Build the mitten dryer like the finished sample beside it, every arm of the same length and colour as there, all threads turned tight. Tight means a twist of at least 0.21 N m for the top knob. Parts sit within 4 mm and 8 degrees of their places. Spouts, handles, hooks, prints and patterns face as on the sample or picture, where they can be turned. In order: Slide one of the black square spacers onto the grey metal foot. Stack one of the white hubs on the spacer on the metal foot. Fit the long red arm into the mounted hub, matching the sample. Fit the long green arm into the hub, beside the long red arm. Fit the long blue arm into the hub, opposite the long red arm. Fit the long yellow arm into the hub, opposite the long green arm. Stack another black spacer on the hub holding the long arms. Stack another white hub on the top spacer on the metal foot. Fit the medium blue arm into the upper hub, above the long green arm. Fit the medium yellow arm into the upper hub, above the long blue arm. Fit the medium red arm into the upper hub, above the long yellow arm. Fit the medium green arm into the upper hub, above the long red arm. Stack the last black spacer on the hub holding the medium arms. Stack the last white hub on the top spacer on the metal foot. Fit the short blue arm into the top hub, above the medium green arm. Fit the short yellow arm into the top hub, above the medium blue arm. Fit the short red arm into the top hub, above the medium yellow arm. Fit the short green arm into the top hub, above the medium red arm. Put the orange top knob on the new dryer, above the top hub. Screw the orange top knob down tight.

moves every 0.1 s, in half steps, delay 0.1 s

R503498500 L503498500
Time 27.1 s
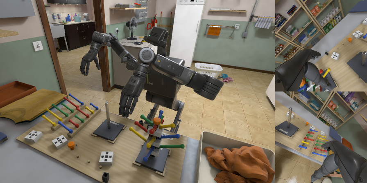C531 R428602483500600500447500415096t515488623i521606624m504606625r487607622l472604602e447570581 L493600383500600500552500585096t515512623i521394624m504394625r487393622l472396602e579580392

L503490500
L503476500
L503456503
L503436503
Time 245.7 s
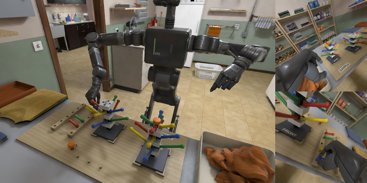C531 R436650451510599496452501412000t515537624i516559625m506544567r490541559l480538554e421564541 L591587400458591503562526574018t515476624i516430625m506456574r490460566l478461560e683563468

R516438487500520500500
R533430476502536501500e496484463
R545422464502552501500e499484426
R555416455502566501500
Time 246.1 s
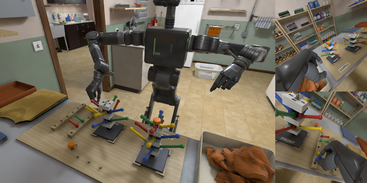C531 R439638448509599494440501420000t515537624i516559625m506544567r490541559l480538554e420562539 L591587400458591503562526574018t515476624i516430625m506456574r490460566l478461560e683563468

R562412450503574500500
R566410448504576501500
R566410448503578503500e544472347
R563412446503580503500e562454346 Le502492501
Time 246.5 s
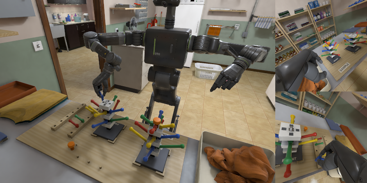C531 R451620439505600492410501457000t515537624i516559625m506544567r490541559l480538554e423559515 L591587400458591503562526574018t515476624i516430625m506456574r490460566l478461560e683564468

R558418442504580501500e580430356
R546434434504578501500e589426374
R536444428503574500500e595426394 Le500504500
R520466428501562498500e590440416
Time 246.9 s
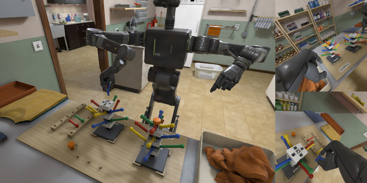C531 R463604427499600493401500512000t515537624i516559625m506544567r490541559l480538554e438547487 L591588400459591503562526574018t515476624i516430625m506456574r490460566l478461560e683563468

R506492440503546500500e578466437
R496504455500528500500e556478461
R492512472497514500500e536486475
R491514485e520490488
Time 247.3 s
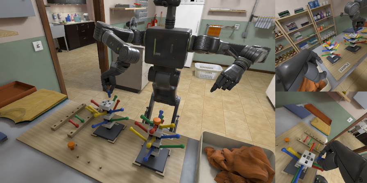C531 R466601414497600495411500545000t515537624i516559625m506544567r490541559l480538554e454538473 L591587400458591503562526574018t515476624i516430625m506456574r490460566l478461560e682564468

R494508492e514490493
hold
R499500502
hold
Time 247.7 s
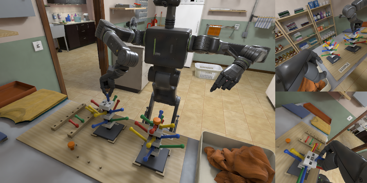C531 R464603411497600494412500547000t515537624i516559625m506544567r490541559l480538554e457536471 L591587400458591503562526574018t515476624i516430625m506456574r490460566l478461560e682564468

hold
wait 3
R498498506
hold
hold
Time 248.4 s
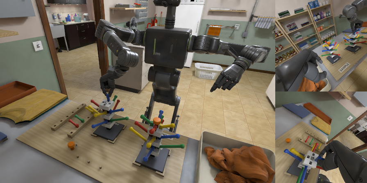C531 R465603412497600494412500547000t515537624i516559625m506544567r490541559l480538554e457536471 L591587400458591503562526574018t515476624i516430625m506456574r490460566l478461560e682564468

hold
hold
R500500503499498507500
R502502504498494512500
R502504504
